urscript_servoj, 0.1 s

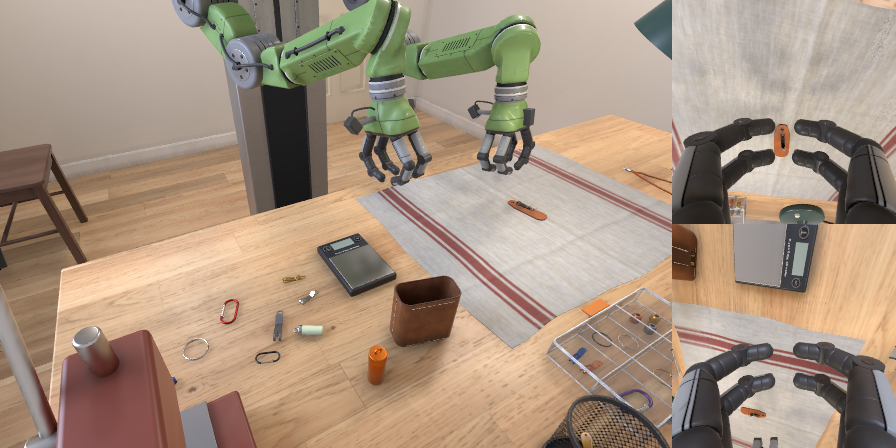R joints -25 -5 45 73 134 126 -30, 511 -8 111, 20 6 -98, -97 -16 -21, 19, tips 18 -18 131, 18 17 131, -18 17 131, -18 -18 131. L joints 10 -6 36 80 140 119 49, 524 274 64, 20 3 -98, -17 99 0, 18, tips 18 17 131, 18 -17 131, -18 -17 130, -18 17 131. Torso joints 707. Camera 991 -382 454, -71 37 -59, 47 88 -1
servoj([-0.4278, -0.0890, 0.7923, 1.2740, 2.3391, 2.2013, -0.5200]) # right
rq_move(217) # right
set_thumb([0.018, -0.018, 0.131]) # right
set_index([0.018, 0.017, 0.131]) # right
set_middle([-0.018, 0.017, 0.131]) # right
set_ring([-0.018, -0.018, 0.131]) # right
servoj([0.1729, -0.1081, 0.6198, 1.3889, 2.4367, 2.0856, 0.8632]) # left
rq_move(219) # left
set_thumb([0.018, 0.017, 0.131]) # left
set_index([0.018, -0.017, 0.131]) # left
set_middle([-0.018, -0.017, 0.130]) # left
set_ring([-0.018, 0.017, 0.131]) # left
set_torso([0.707])

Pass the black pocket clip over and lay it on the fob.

servoj([-0.4277, -0.0876, 0.7913, 1.2730, 2.3397, 2.1999, -0.5193]) # right
servoj([0.1692, -0.2582, 0.6704, 1.5705, 2.4383, 2.0721, 0.8724]) # left
